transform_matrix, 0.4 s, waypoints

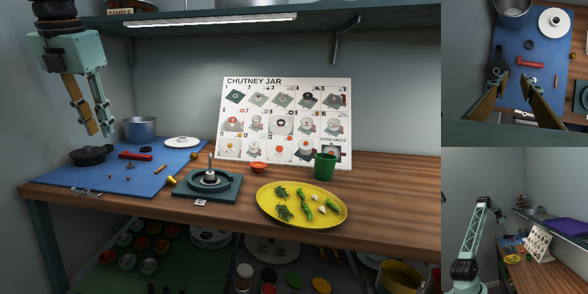R 1049 -114 129, 17 -26 -95, -92 -39 -6, 38. Camera 416 180 266, 55 -78 -30, -81 -58 1
matrix: 0.361 -0.917 0.169 1.049 -0.882 -0.395 -0.258 -0.114 0.303 -0.056 -0.951 0.129; gripper: 0.038

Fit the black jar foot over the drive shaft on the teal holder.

matrix: 0.552 -0.804 0.223 1.120 -0.746 -0.595 -0.299 -0.099 0.373 -0.001 -0.928 0.104
